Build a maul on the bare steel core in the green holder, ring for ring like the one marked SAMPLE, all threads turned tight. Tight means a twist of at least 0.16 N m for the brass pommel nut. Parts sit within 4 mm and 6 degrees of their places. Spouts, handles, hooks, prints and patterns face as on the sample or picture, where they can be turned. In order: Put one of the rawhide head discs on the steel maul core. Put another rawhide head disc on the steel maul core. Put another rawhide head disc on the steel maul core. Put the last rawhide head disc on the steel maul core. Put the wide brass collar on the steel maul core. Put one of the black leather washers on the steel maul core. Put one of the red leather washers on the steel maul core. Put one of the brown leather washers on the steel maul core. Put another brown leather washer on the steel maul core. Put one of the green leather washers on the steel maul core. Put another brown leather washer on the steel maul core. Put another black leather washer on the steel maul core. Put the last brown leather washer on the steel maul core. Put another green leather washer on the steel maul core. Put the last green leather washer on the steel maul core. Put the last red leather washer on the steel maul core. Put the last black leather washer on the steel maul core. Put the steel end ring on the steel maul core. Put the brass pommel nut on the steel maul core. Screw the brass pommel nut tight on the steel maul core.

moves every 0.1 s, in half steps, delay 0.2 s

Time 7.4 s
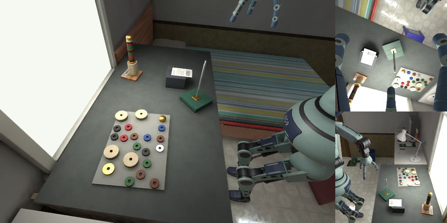C547 R582546419500600500477500403142t500418647i571541647m429541647e650470367

hold
B502502500
B506508500
B511515500
B516522500
B520527500
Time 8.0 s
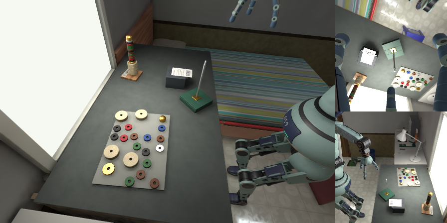C547 R580546418500600500477500403142t500418647i571541647m429541647e649470366

B522530501
B523532501
B523532500
B521528500
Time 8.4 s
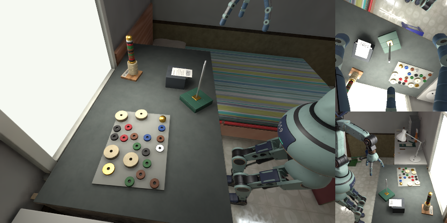C547 R568546407500600500477500403142t500418647i571541647m429541647e638470357

B518524500
B513518500
B508511500
hold
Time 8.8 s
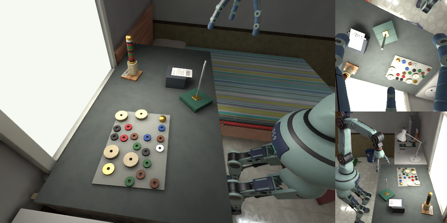C547 R556546397501600500477500403142t500418647i571541647m429541647e626470346

hold
B500500500
hold
hold
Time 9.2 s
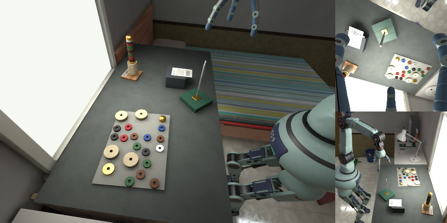C547 R555546396500600500477500403142t500418647i571541647m429541647e623470344

hold
hold
hold
hold
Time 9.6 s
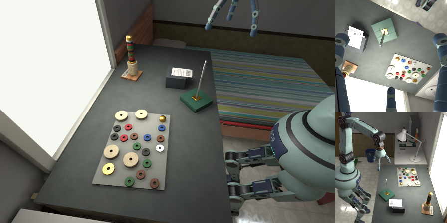C547 R555546396500600500477500403142t500418647i571541647m429541647e623470344

hold
hold
R496500498500502500500t500501500i499500500m501500500
R473502494498508500500t500512500i490494500m510494500
R447504490494516503500
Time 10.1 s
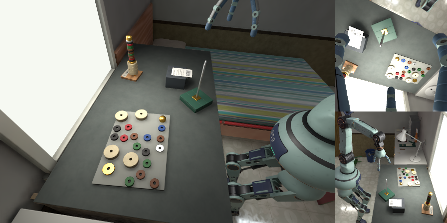C547 R555546396500600500477500403142t500418647i571541647m429541647e623470344

R422512485492524503500t500510499i491495499m509495499
R408520482490528503500t500507499i491495499m509495499
R404532480490530505500t500506500i490495500m510495500
R404540478491532507500t500505500i490494500m510494500
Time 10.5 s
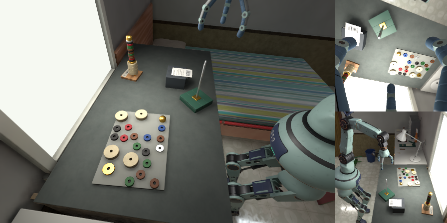C547 R544548393499600497465497406123t500430647i560535647m440535647e616472348

R408550480491534509500t500506500i489494500m511494500
R414558481491534509500t500507500i490494500m510494500
R416566481493534509500t500508500i490494500m510494500
R422572481493532509500t500509500i490494495m510494495
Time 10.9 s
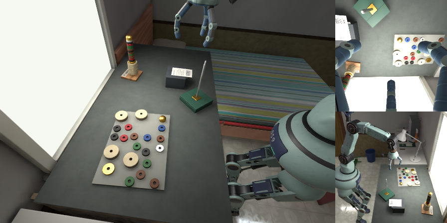C547 R523556388495599491444489418100t500438646i548528647m452528647e602478354

R428580480493532511500t500509500i490494492m510494492
R434582484493532511500t500509500i488493487m512493487
R442586485493532511500t500511496i489494490m511494490
R446592485495534512500t500512492i490494494m510494494
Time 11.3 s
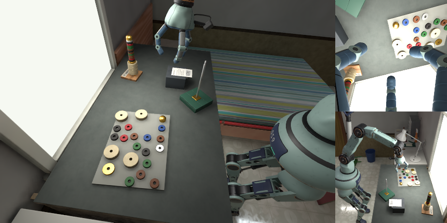C547 R506572383486598487427481435073t500448646i535520642m465520642e591486357

R450596484495534512500t500512489i491495498m509495498
R455598486495532510500t500513490i489494500m511494500
R461600487497532510500t500510494i491495500m509495500
R465602487499532512500t500507497i496497500m505497500
